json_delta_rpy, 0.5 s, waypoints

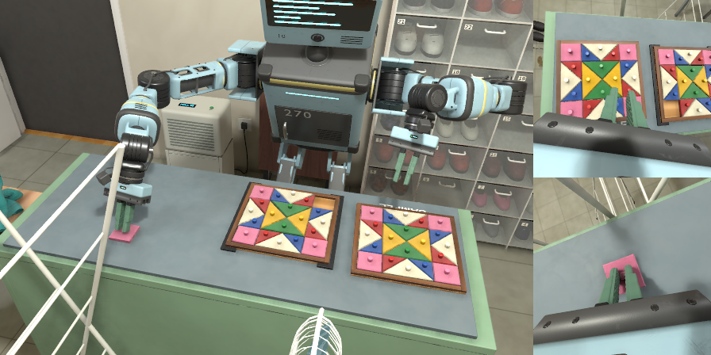R 729 -397 42, 49 -7 -87, -13 -99 0, 12. L 524 284 176, 54 -14 -83, -24 -97 1, 15. Base. Camera 1488 163 858, -78 -18 -60, -24 97 1

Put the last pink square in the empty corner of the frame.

{"right": {"position": {"x": -0.1, "y": 0.3, "z": 14.7}, "rotation": {"roll": -0.2, "pitch": 0.0, "yaw": 0.0}, "grip": 0.08}, "left": {"position": {"x": 0.2, "y": 0.0, "z": -0.2}}, "base": {"forward": 0.1, "left": 0.1, "turn_left": 0.0}}
